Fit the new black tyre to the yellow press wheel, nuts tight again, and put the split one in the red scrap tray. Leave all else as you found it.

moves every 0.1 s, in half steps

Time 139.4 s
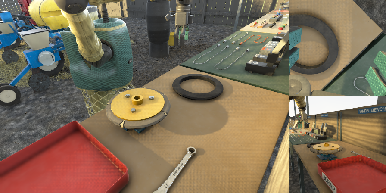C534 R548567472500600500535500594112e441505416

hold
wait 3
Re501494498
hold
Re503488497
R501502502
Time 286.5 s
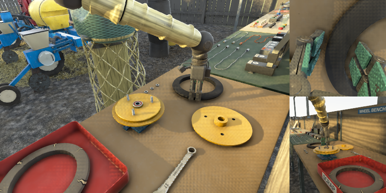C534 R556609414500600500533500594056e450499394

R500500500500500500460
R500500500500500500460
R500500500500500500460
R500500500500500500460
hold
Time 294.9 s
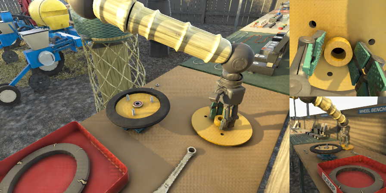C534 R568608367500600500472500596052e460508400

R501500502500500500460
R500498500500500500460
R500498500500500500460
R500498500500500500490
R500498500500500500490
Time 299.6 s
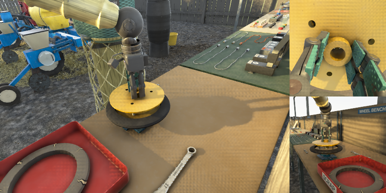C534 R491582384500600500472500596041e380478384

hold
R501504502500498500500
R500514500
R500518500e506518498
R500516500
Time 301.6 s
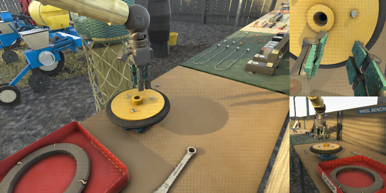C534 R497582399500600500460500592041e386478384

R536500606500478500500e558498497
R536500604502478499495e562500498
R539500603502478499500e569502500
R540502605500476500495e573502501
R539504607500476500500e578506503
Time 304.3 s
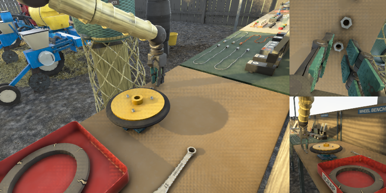C534 R514609449500600500429499571026e427496386

R501528502
R502514501
R501506502
hold
hold
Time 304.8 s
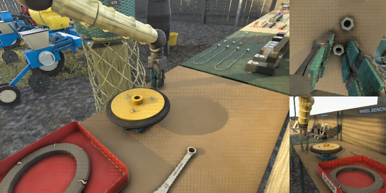C534 R514612449500600500429500571026e428498387

R500500500500500500475
hold
hold
hold
hold
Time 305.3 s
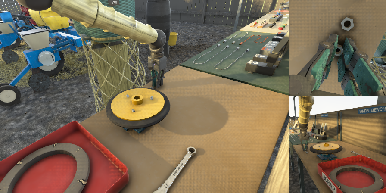C534 R514612449500600500429500571012e428498387

hold
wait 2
R500472500e495482497
R500440500e488462495
R499410496500496500500
R497398489500492500500e471432494
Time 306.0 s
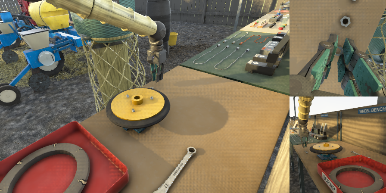C534 R514601448500600500429500570012e426490386

R490402466500478500500e452436494
R481414443501464502500e437436492
R473438418501450502500e431446494
R469468403500440500500e423466494
R467490397500434500500e421482495
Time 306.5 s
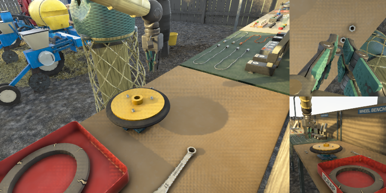C534 R509582432500600500408500540012e409475384

R466498393500434500500e430492498
R464502394500432500500e433496499
R464502394498432501500e437498500
R466502395498432501500e442502501
R466500395498432501500e451502502
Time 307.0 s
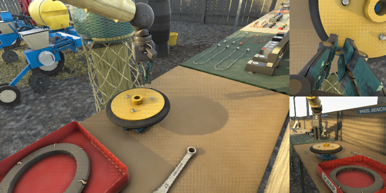C534 R499582403500600500402500478012e391475384

R466502393500432500500e451506502
R466502395500434500500e457506503
R466502402498436501500e461504503
R471500411498440499500e468506504
R477500432498454501500e480508502
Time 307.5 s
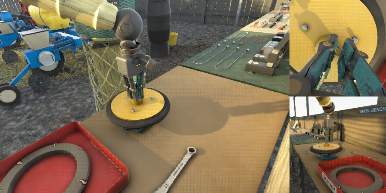C534 R490582375500600500432500427012e380476385

R484500455500470500500
R493500477500484500500
hold
hold
hold
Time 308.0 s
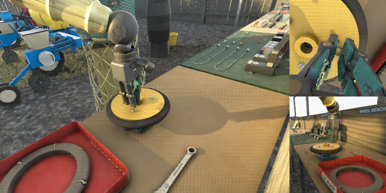C534 R488582369500600500443500418012e378477385

hold
hold
R501500502
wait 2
R501516504
R499530504500498500500
R499530502
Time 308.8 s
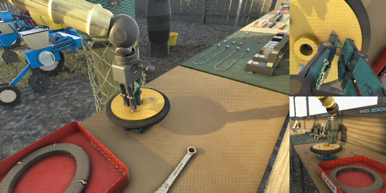C534 R488586370500600500444500417012e379479385

R500520500
R502514499
R500510500
R500512500
hold
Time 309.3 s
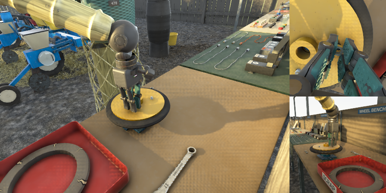C534 R487588370500600500444500417012e379479384

hold
R502510499
hold
hold
R503510497
hold
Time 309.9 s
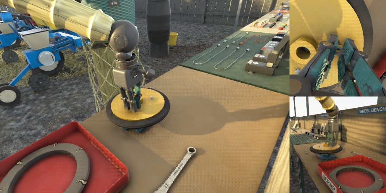C534 R488588370500600500444500417012e380479384

hold
R502506501500500500500
R501504502
Re496510499
hold
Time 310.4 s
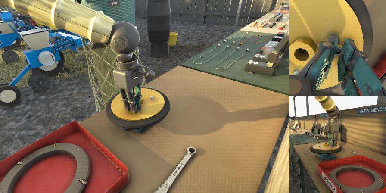C534 R488589369500600500444500417012e380480384

hold
hold
R501504502500542500500
R501504502500586500500e500500500
R501504502500602500500
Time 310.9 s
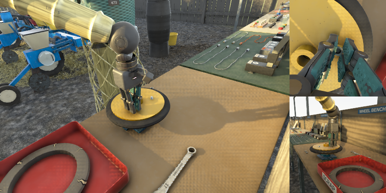C534 R488589369500600500422500438012e380480384

R501504502500604500500e500502500
R501502502498604501500
R501502502500604500500e500502500
R501502502500604500500
R501502502498604501500e506496500
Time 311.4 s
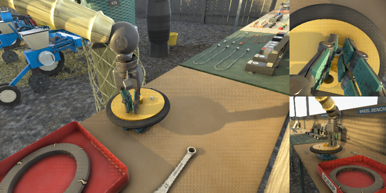C534 R488589369500600500404500529012e380479384

R502502501500602500500e502500499
R502502501500602500500
R501502502500604500500e506494500
R501502502500604500500e498502501
R501502502500602500500
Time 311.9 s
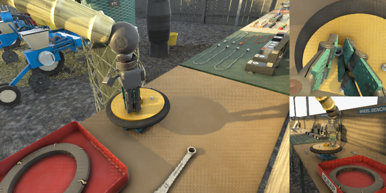C534 R488589369500600500469500595012e380478384

R501502502500602500500e502498499
R502502501500602500500
R502502501500602500500e502500499
R502502501500602500500
R501502502500604500500e506496500
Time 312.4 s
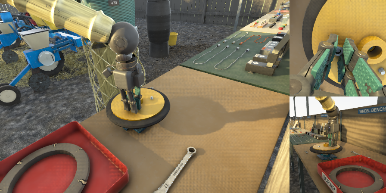C534 R488589369500600500559500581012e381477384

R501502502500604500500e506496500
R501502502500602500500e500502500
R502502501500602500500
R502502501500602500500e508496500
R502502501501602502500e502498499
